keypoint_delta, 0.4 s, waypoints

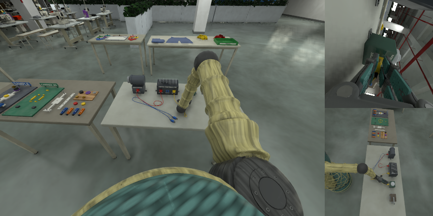R 276 711 900, 48 2 88, 0 -100 3, 13. Base. Head -30 45. Camera 1612, 0 71 70, 100 0 0

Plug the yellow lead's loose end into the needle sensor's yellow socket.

R501500508500487500500512499 B500500500 E501500
